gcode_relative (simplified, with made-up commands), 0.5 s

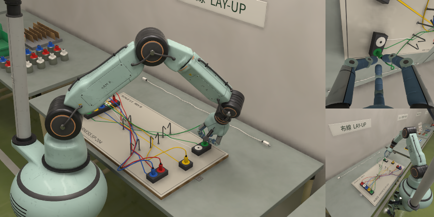R 458 -223 73, 12 50 -86, 24 82 51, 16, tips 0 -14 143, 15 6 145, -16 5 145. Base. Camera -597 -1103 1044, 58 62 -52, 73 -68 -1

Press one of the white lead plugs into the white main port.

G91 G1 X23.0 Y42.7 Z72.0 A-4.0 B3.1 C-20.5 S25.1
M100 (thumb) 0.0 -3.8 2.1
M100 (index) 0.5 1.2 0.6
M100 (middle) -0.5 1.6 0.5
